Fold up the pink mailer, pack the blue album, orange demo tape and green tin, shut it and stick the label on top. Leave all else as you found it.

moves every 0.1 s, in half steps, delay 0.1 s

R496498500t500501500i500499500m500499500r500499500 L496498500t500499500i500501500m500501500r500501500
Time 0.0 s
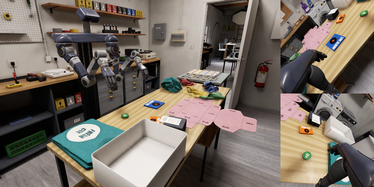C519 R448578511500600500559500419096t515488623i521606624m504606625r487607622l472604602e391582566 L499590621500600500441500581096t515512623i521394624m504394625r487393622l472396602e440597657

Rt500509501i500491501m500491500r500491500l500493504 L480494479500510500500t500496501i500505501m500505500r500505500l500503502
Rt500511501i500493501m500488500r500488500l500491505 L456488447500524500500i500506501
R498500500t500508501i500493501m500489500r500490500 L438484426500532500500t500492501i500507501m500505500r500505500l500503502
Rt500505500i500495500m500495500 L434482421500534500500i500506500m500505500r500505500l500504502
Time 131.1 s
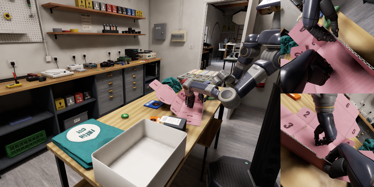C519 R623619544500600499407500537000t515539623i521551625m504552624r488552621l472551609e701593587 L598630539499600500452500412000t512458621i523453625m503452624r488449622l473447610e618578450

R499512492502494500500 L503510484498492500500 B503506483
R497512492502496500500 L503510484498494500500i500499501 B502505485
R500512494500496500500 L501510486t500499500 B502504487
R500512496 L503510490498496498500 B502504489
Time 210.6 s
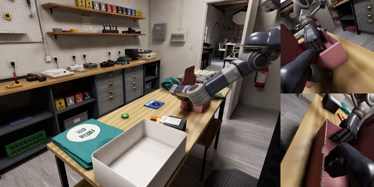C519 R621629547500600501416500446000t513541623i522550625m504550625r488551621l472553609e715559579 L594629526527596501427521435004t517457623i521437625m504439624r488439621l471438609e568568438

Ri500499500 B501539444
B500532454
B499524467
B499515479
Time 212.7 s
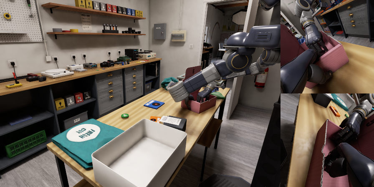C519 R624629544500600501406500465000t513541623i522550625m504549625r488551621l472553609e722559555 L594626529526596495415521452010t517461624i521435625m504436624r487437621l471435609e549567448

Ri500499500 L500498498t498513500i500495500m500496501
R502494500 L500492498i500499500
R503460510 L500462498t499505501r500498500
R506426522498498500500 L502428498r500499500e480468497
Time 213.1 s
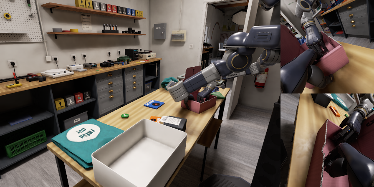C519 R624629544500600501406500465000t514541623i522550626m504549625r488551621l472553609e722558555 L594625529527596495415521452028t516473624i521429625m504431625r487431622l472429609e549566447

R512420525492490503500t501499500i500502500m500502500r500502501l500502500 L502412498e476458498
R516428523486482505500t501495500i501506500m500507500r500506501l500506500 L497414492t500505500i500496500m500496500r500495500l500495500e478462496
R522436524482478505500t501493501i501510501m500509501r500508500l500507500 L486430471t500510499i500491500m500490500r500490500l500491500e482472473
R528442526482476505500t500495501i499507500m500506500r500505500 L472450448e486480449
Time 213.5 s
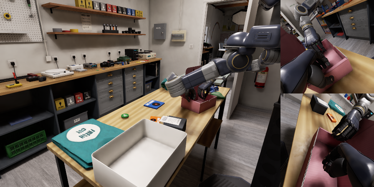C519 R626613549498600495409496459000t514540623i522552626m504552625r488553622l472555609e726552557 L593608529526596495415521452031t515476625i521430625m504430625r487429622l472427609e544559446

R543456537484478507500t500489501i499512500m500511500r500509499l500507500 L461466433t500506500l500494500e491486434
R560468550486482505500t501489501i498511500m500512500r500510500l499512500 L461478431e497492434
R572478557486484503500r500510500l500511500 L477490456l500499500e501496460
R575484561488484503500i500504500 L495498484
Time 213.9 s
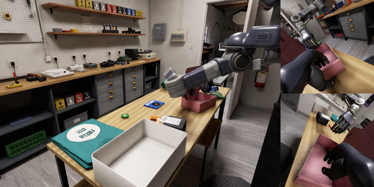C519 R636603557495598483417487445021t515529624i521565626m504564625r488564621l472565610e729552556 L585600516527596496415521452049t515486624i521421625m504421625r487421622l472418609e542555432

R575486561488484503500t500498500
R568488557488484503500e496488506
R543492533e495488508
R515496507498496500500e494496504
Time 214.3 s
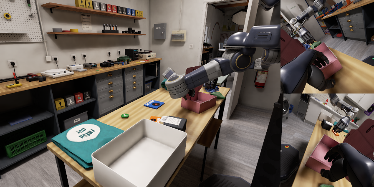C519 R652600569494596473425478438029t515524625i521569626m504569626r488570622l472572609e731550555 L585600514527596495415521452049t515486625i521421625m504421625r487421622l472418609e542555431

Re496498502
hold
hold
hold
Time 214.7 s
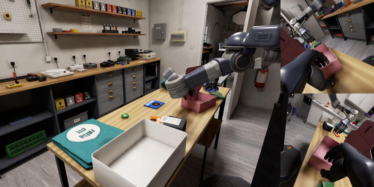C519 R653599570494596472426477437030t515524625i521569626m504569626r488570622l472572609e731550556 L585599514527596495415521452049t515486625i521421625m504421625r487421622l472418609e542555431

hold
L500498496
hold
hold
hold
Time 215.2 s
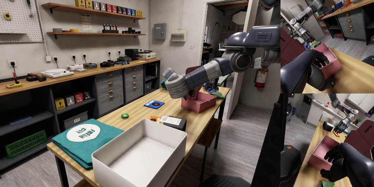C519 R653599571495596472426478437030t515524625i521569626m504569626r488570622l472572609e731549556 L585599514527596495415521452049t515486625i521421625m504421625r487421622l472418609e542555430

Lt500502500i500497500m500499500
Lt500513501i500483499m500491500r500496500l500499500
Lt499530496i500471494m500479497r500482498l499490498
Lt499541487i500462487m500462490r500467494l498476492
Lt499536483i500467485m500463487r500459486l498467483
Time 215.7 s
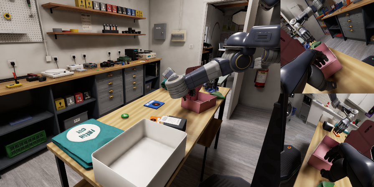C519 R653599571495596472426478437030t515524625i521569626m504569626r488570622l472572609e731549556 L584599514527596495415521452075t515499625i521405624m504412625r487415621l472416609e542555430

Lt499523485i500477487r500471488l499471480
Lt501510491m500485491
Lr500491494l499491491
Ll499495495
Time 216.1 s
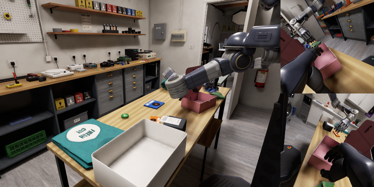C519 R653599571495596472426478437030t515524625i521569626m504569626r488570622l472572609e731549556 L584599514527596495415521452096t514535608i521371608m504374612r487375609l470380589e542555430

L479506489500492500500t500499501i500501501m500501501r500499500l500499499
L438516474498480502500t500495503i500503502m500503502
L414522472496470504500t500499501i500501501m500501500e508498449
L419518486496464504500t500495504i500503503m500501501e505494464
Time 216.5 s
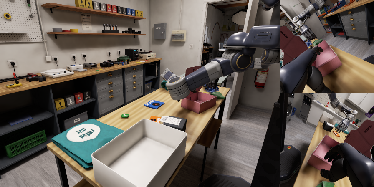C519 R654599571495596472426477437030t515524625i521569626m504569626r488570622l472572609e731549556 L578601512526596496419520446096t515535608i521371608m504372610r487371607l470378587e543556426

L434512505496464504500t500501500i500499500e503494480
L449506520494464504500t500496503i500503502m500502502
L460500527494464504500t500499500i500502501m501500500
L464498531496462504500t500501500i500501501m500500501
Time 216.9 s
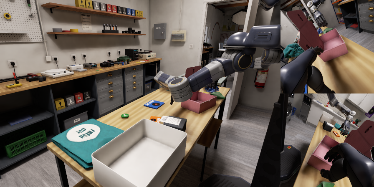C519 R653599570495596472426478437030t515524625i521569626m504569626r488570622l472572609e731549556 L563604513524597500436516425096t515532610i521373609m504373611r487372608l470378587e543555420

L462498533496462504500t500502499
L462498533496464504500e491484511
L464498535496464506500e489482513
L464500535496464506500e489482515
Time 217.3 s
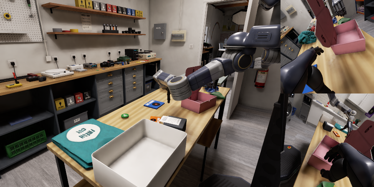C519 R653599570495596472426478437030t515524625i521569626m504569626r488570622l472572609e731549556 L554604520521598503459511409096t515533610i521374610m504373612r487372608l470378587e542553421

L464498535496464504500e487478519
L464498535496464504500
L466498535496464504500
L467498537496464504500
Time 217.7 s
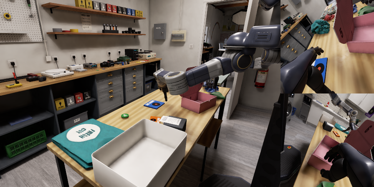C519 R653599571495596472426478437030t515524625i521569626m504569626r488570622l472572609e731549556 L546604529517599504485507401096t515533610i521374610m504373612r487372608l470378587e540548424

L467500537496464504500
L469498538496462504500e487466541
L469498540496462504500e488462549
L469498540496464506500e492470551
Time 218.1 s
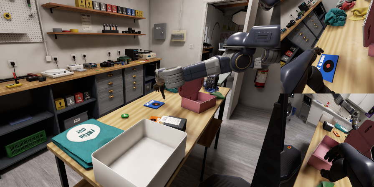C519 R653599570495596472426478437030t515524625i521569626m504569626r488570622l472572609e731549556 L538604537512599505513503401096t515533610i521374610m504373612r487372608l470378587e537542432

L471498538496464506500
L471498538496462504500
L469500540496462504500
L469498540496462504500
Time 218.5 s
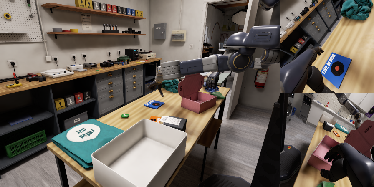C519 R653599571495596472426478437030t515524625i521569626m504569626r488570622l472572609e731549556 L531604547507600504540501408096t515533610i521374610m504373612r487372608l470378587e536537443

L475498540496464504500
L483498537496464504500e513490567
L500502534496464504500
L520510531496464504500
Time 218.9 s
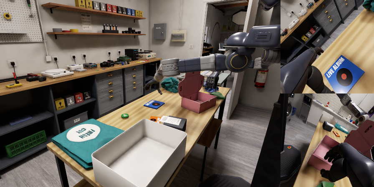C519 R653599571495596472426478437030t515524625i521569626m504569626r488570622l472572609e731549556 L525604556503600503564500423096t515533610i521374610m504373612r487372608l470378587e539536456

L528538524496468504500
L519576513496474504500e530536556
L510578503498484502500e525534538
L504540500500494500500e513520517
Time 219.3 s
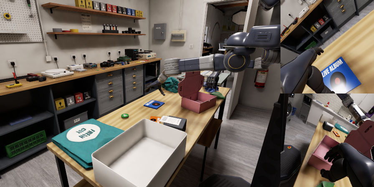C519 R654599571495596472426478437030t515524625i521569626m504569626r488570622l472572609e731550556 L529613561500600500580500440096t515533610i521374610m504373612r487372608l470378587e544539469

L500506496500498500500e504506506
hold
hold
hold
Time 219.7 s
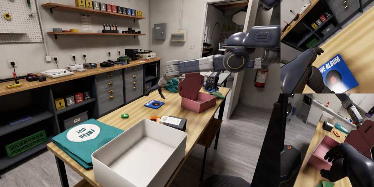C519 R653599570495596472426478437030t515524625i521569626m504569626r488570622l472572609e731550556 L530619561500600500582500443096t515533610i521374610m504373612r487372608l470378587e545542471

L500536500
L498570498
L500568496500502500500
L498542498
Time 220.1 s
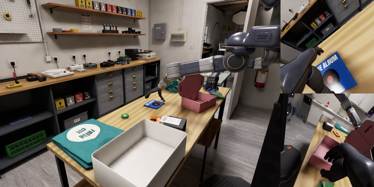C519 R654599571495596472426477437030t515524625i521569626m504569626r488570622l472572609e731550556 L530626561500600499582500443096t515533610i521374610m504373612r487372608l470378587e548546472

L500520498
hold
hold
Lt500497503i500505504m500505504r500505504l501504505
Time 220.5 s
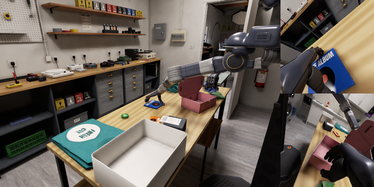C519 R653599571495596472426477437030t515524625i521569626m504569626r488570622l472572609e731550556 L529632561500600499581500442096t515533610i521374610m504373612r487372608l470378587e549550473

Lt500495504i500506504m500506504r500506504l501505505
Li500506504m500506504r500506504l501505505
Lt500497502i500505504m500506504r500505504l500505505
Lm500505504r500504503l500505504
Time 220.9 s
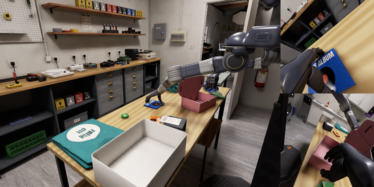C519 R653599571495596472426477437030t515524625i521569626m504569626r488570622l472572609e731550556 L529632561500600499582500442096t515528613i521380615m504379616r487378612l472385594e549550473

Lt500498501i500504503m500505503r500504503l500505504
Lt500497502i500506504m500506504r500505503l500504503
Lt500496503i500506504m500507504r500504503l500505503
Lt500495503i500506504r500504503l500504503
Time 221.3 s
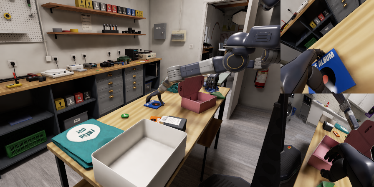C519 R654599571495596472426477437030t515524625i521569626m504569626r488570622l472572609e731550556 L529632561499600500582500442096t515525616i521385619m504382619r487384616l472391599e549550473

Lt500497502i500501500m500508504r500504503l500504503
Lt500500499m500508504r500505503l500503502
Lm500509504r500503502l500504503
L504506496m500510503r500501500
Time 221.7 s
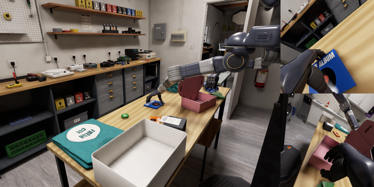C519 R654599571495596472426477437030t515524625i521569626m504569626r488570622l472572609e731550556 L529631562499600500581501442096t516524616i521386619m504384622r487387619l472396602e549549473

Lm500510503r500500499
Lm500510503l500504502
Ll500505502
Lm500510503l500505502
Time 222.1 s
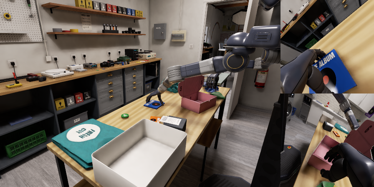C519 R654599571495596472426477437030t515524625i521569626m504569626r488570622l472572609e731550556 L529631562498600501581502442096t516525615i521386619m504385623r487387618l472402606e549549473

Ll500505502
Ll500506502
Lt500498501m500506501l499487494
Lt500492504i500504502m500507501
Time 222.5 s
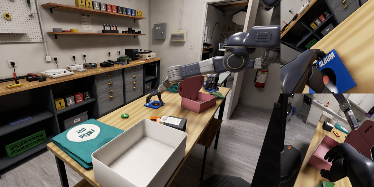C519 R654599571495596472426477437030t515524625i521569626m504569626r488570622l472572609e731550556 L529631562498600501581502442096t515525615i521386619m504386623r487387618l473412610e549549473

Lt500486506i500507503m500509502r500501501
Lt500486505i500509503m500510502r500502501
Lm500511502r500504501
Lt499490503i500511504r500506502
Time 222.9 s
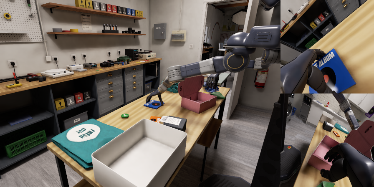C519 R654599570495596472426477437030t515524625i521569626m504569626r488570622l472572609e731550556 L529631561499600500581501442096t516520619i521385619m504385622r487386618l472396602e549549473

Lt498491502m500513503
Lr501505502
L504500494
L503468488500502498500e485476487
L501432480500506498500t497491502r500505502e472458470
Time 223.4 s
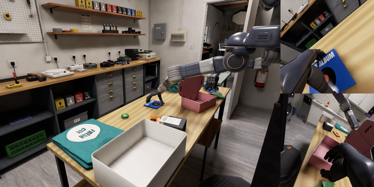C519 R654599571495596472426477437030t515524625i521569626m504569626r488570622l472572609e731550556 L529631561499600500581501442096t516520619i521386619m504386622r488386618l472396602e549549472

L503426464500518498500e464460448
L510446449500532498500e463466431
L514460443500536500500e469470426
L516464441500536500500t495491502m501510502e475472428
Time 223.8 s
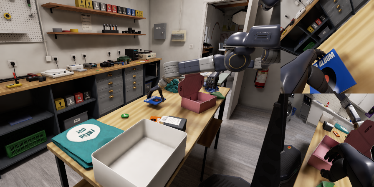C519 R654599571495596472426477437030t515524625i521569626m504569626r488570622l472572609e731549555 L530618554500600500573500431096t517521618i521386620m504387623r487387618l472396602e541541461

R500500500 L518468443500536500500e481472429
L522470444500538500500e485468433
L530474444500538498500
L534478443498536498500
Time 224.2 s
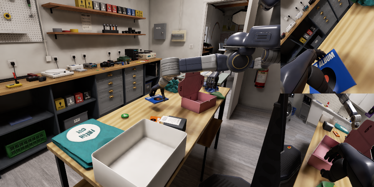C519 R653599571495596472426478437030t515524625i521569626m504569626r488570622l472572609e731550556 L534611542499600500551501414096t515521618i521386620m504387623r487387618l472396602e536534445

L538482445498536500500
L540486447500536500500t497492502m500511502r501505502e501470454
L544488449500536498500e501466458
L546492448500536500500e503472462
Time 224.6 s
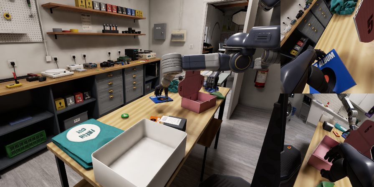C519 R653599571495596472426477437030t515524625i521569626m504569626r488570622l472572609e731550556 L541607530499600500525500403096t515521618i521386620m504387623r487387618l472396602e535528432

L549494450500536500500
L549496452500536500500
L551498452500536500500
L551498454500536500500
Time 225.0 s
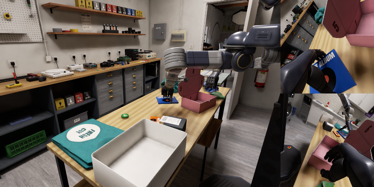C519 R653599571495596472426478437030t515524625i521569626m504569626r488570622l472572609e731549556 L552606519499600500498500400096t515522618i521387620m504387623r488387619l472396602e536523423

L553498460498536500500
L556500468498538500500
L559500482500538500500
L560498494500536500500e495514512
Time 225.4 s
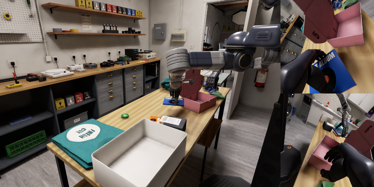C519 R653599571495596472426478437030t515524625i521569626m504569626r488570622l472572609e731549556 L563606510499600500470500405096t515522618i521387620m504387623r488388619l472396602e538524416

L562498503500536500500e492512531
L565498513500536500500e491520545
L566498521500536498500e490520557
L566500527500536498500t498492502r500506502
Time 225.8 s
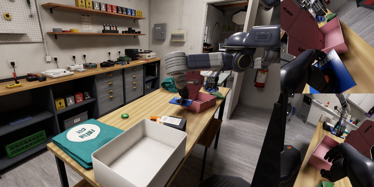C519 R653599571495596472426478437030t515524625i521569626m504569626r488570622l472572609e731549556 L576606511499600500445500416096t515522618i521387620m504387623r488388619l472396602e537527422

L573500541500530500500
L580500556500524500500e498512606
L583498568500522500500e507512618
L580500574500518500500e517514617
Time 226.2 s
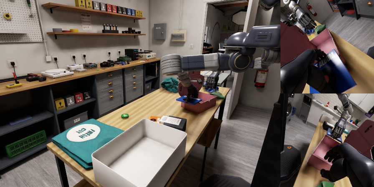C519 R653599571495596472426478437030t515524625i521569626m504569626r488570622l472572609e731549556 L592606520500600500427500432096t516522618i521387620m504388623r487388619l472396602e535531440

L574502577502510500500e526510612
L570504577502504500500e534512604
L568504579e541512599
L564504576e545510589
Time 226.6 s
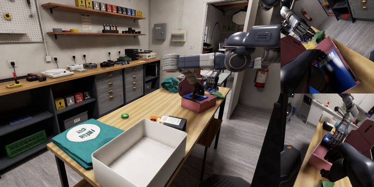C519 R653599571495596472426478437030t515524625i521569626m504569626r488570622l472572609e731549556 L609607537500600499421500439096t516522617i521387620m504388623r487388619l472396602e541533465

L537502545
L513498513
hold
hold
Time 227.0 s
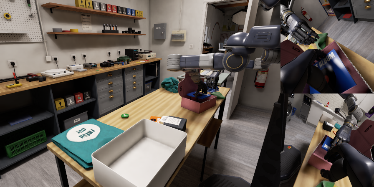C519 R654600571495596472426477437030t515524625i521569626m504569626r488570622l472572609e731550556 L619608548500600499421499439096t516522617i521387620m504388623r487388619l472396602e548534477

hold
hold
L498500498
hold
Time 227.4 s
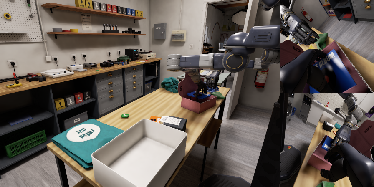C519 R653599571495596472426477437030t515524625i521569626m504569626r488570622l472572609e731550556 L618608547500600500421500439096t516522617i521387620m504388623r487388619l472396602e548534477

L498498496
hold
hold
hold
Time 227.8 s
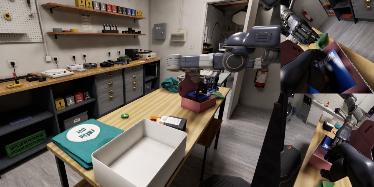C519 R654599571495596472426477437030t515524625i521569626m504569626r488570622l472572609e731550556 L618608547500600500421500439096t516522617i521387620m504388623r487388619l472396602e548534477

L502530496500502500500
L502562496500504500500
L502570496i500510503m501511502e512544503
L500562496e512536503
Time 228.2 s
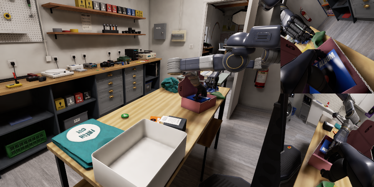C519 R654599571495596472426477437030t515524625i521569626m504569626r488570622l472572609e731550556 L618617547500600500420500440096t516522617i521387620m504388623r487388619l472396602e549539477

L502552496e512534503
L502546496e510530501
L500534498
L500522498
